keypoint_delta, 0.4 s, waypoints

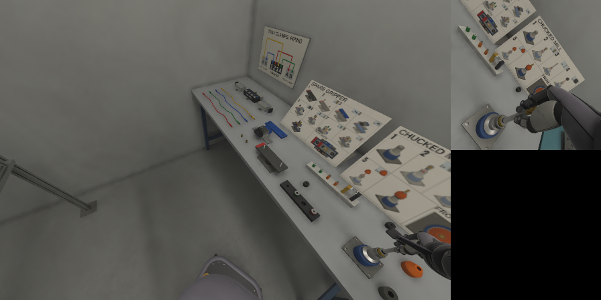R 483 491 70, -1 100 0, 85 1 53, 3, tips 13 30 105, 20 45 105, 6 48 106, -9 34 53. Base. Camera 655, 0 75 66, 100 0 0

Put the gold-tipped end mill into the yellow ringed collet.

R495506495517500510510498505t500503499i500499499m500497499r500500501 B500500500
